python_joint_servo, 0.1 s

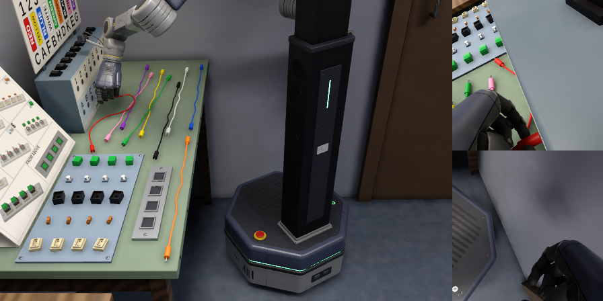R joints 73 -40 3 93 11 -52 -83, 72 -241 694, -50 0 -86, 86 0 -50, 9, tips 18 30 107, 18 65 108, 6 43 74, -10 40 66, -21 39 60. L joints 100 57 -110 75 32 -82 151, 248 601 828, 23 14 -96, 86 -48 14, 2, tips 18 -34 106, 19 -57 108, 7 -45 63, -10 -43 55, -22 -42 51. Torso joints 692. Base. Camera -1093 826 1531, 73 -37 -58, -47 -88 -4
right.servo_j([1.282, -0.693, 0.059, 1.619, 0.196, -0.909, -1.447])
right.gripper.move(0.009)
right.move_thumb(0.018, 0.030, 0.107)
right.move_index(0.018, 0.065, 0.108)
right.move_middle(0.006, 0.043, 0.074)
right.move_ring(-0.010, 0.040, 0.066)
right.move_little(-0.021, 0.039, 0.060)
left.servo_j([1.750, 0.998, -1.914, 1.312, 0.561, -1.433, 2.644])
left.gripper.move(0.002)
left.move_thumb(0.018, -0.034, 0.106)
left.move_index(0.019, -0.057, 0.108)
left.move_middle(0.007, -0.045, 0.063)
left.move_ring(-0.010, -0.043, 0.055)
left.move_little(-0.022, -0.042, 0.051)
torso.move(0.692)
base.move(0.000, 0.000, 0.000)

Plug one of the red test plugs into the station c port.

right.servo_j([1.282, -0.692, 0.059, 1.617, 0.196, -0.908, -1.447])
right.move_thumb(0.017, 0.029, 0.106)
right.move_little(-0.021, 0.039, 0.059)
left.servo_j([1.717, 1.007, -1.899, 1.268, 0.590, -1.430, 2.651])
left.gripper.move(0.000)
left.move_thumb(0.019, -0.040, 0.104)
left.move_index(0.020, -0.050, 0.105)
left.move_little(-0.022, -0.041, 0.051)
